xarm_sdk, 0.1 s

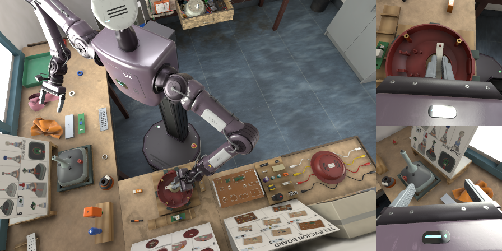R 347 -439 305, 82 7 -57, 9 -100 0, 110. L 342 308 64, 46 -46 -76, -71 -71 0, 11. Base. Camera 445 507 1255, -35 -24 -91, -51 86 -3
right.set_servo_cartesian([346.7, -439.4, 304.6, 179.9, -55.1, 5.1])
right.set_gripper_position(850)
left.set_servo_cartesian([341.5, 307.6, 64.4, -179.9, -40.4, -45.2])
left.set_gripper_position(82)
base.move(0.0, 0.0, 0.0)

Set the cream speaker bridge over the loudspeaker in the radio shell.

right.set_servo_cartesian([346.6, -439.3, 304.8, 179.9, -55.1, 5.1])
left.set_servo_cartesian([341.1, 307.5, 62.1, -180.2, -39.8, -45.1])
left.set_gripper_position(198)
base.move(-0.2, -0.1, 0.0)
